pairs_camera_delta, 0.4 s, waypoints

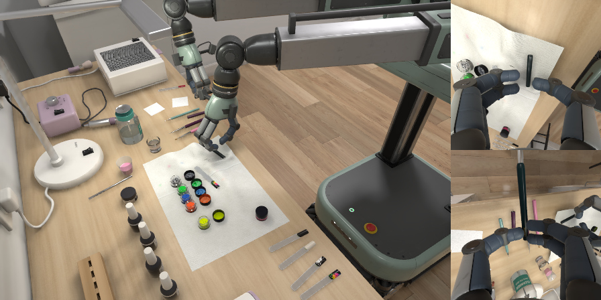R -72 -156 946, 25 90 36, 41 24 -88, 3, tips 0 -12 130, 12 9 131, -12 9 131. L -22 -11 843, -13 82 55, 73 -30 61, 17, tips 0 18 130, 12 -17 131, -12 -17 131. Camera 602, -6 -72 -69

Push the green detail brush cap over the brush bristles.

R: position x=+0 y=+1 z=-1 grip=-3 thumb thumb_x=+0 thumb_y=+4 thumb_z=-2 index index_x=+0 index_y=-3 index_z=-2 middle middle_x=+0 middle_y=-3 middle_z=-2 | L: position x=-1 y=+13 z=+9 grip=-1 thumb thumb_x=+0 thumb_y=-1 thumb_z=-1 index index_x=+0 index_y=+0 index_z=+0 middle middle_x=+0 middle_y=+0 middle_z=+0
